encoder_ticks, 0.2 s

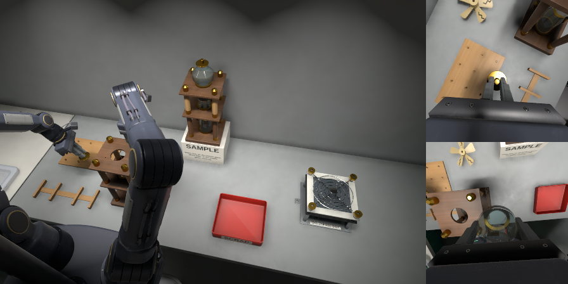R joints -14 19 17 95 -23 79 38, 413 -102 1161, 0 0 -100, -1 -100 0, 81. L joints 24 36 7 99 -5 38 -84, 487 271 932, 12 -32 -94, -93 -36 0, 13. Torso joints 586. Base. Camera -118 -473 1887, 63 15 -77, 21 -98 -2
1892,2263,2242,3125,1782,2946,2478,81,2317,2457,2133,3176,1986,2480,1092,13,586,0,0,2048

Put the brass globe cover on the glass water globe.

1820,2318,2260,3056,1782,2988,2552,71,2317,2457,2133,3176,1987,2481,1092,0,586,0,0,2048
